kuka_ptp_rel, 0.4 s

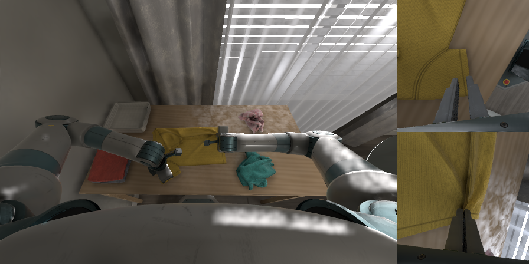R joints 48 35 -91 122 9 -87 1, 540 -122 785, 62 0 -78, 78 0 62, 2. L joints 59 38 -104 143 -131 90 51, 298 152 808, 0 0 -100, -84 -55 0, 16. Torso joints 759. Base. Head 0 57. Camera 125 0 1470, 54 0 -84, 0 -100 0

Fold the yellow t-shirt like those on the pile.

R: PTP_REL {A1 -0.28, A2 0.07, A3 -0.11, A4 0.58, A5 -0.28, A6 -0.47, A7 0.18}
R: GRIP(12.5)
